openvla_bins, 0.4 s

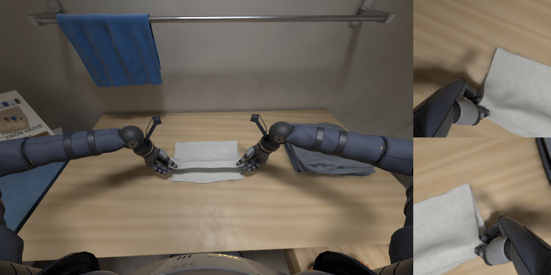R 145 112 597, -70 65 31, 48 11 87, 0, tips 17 39 124, 22 51 126, 3 46 125, -12 47 121, -28 49 110. L -142 120 591, 72 61 34, 51 -13 -85, 0, tips 16 -40 125, 24 -52 126, 7 -49 126, -13 -47 122, -28 -49 109. Base. Head 0 49. Camera 1389, 0 -66 -75

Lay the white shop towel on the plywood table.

129 150 129 119 128 128 0 128 128 128 128 128 128 128 128 128 128 128 128 128 128 128 129 150 129 119 128 128 0 128 128 128 128 128 128 128 128 128 128 128 128 128 128 128 128 128 128 128 128
